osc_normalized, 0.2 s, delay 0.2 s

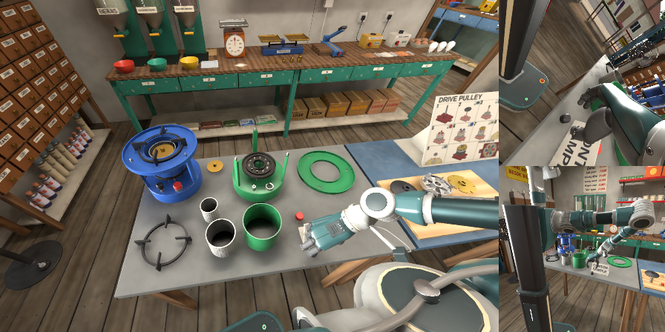R 228 -297 66, 14 0 -99, 5 100 1, 46, tips 15 17 124, 24 77 126, 6 78 125, -10 40 66, -22 39 60. Base. Head -23 48. Camera 123 -36 643, 62 -26 -74, -39 -92 0

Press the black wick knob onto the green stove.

[-0.001, 0.000, -0.080, 0.000, 0.000, 0.000, 0.34, 0.000, 0.034, -0.003, -0.003, -0.018, -0.003, 0.000, -0.014, -0.003, 0.000, 0.006, -0.003, 0.000, 0.000, -0.006, 0.000, 0.000, 0.000, 0.000, 0.000]
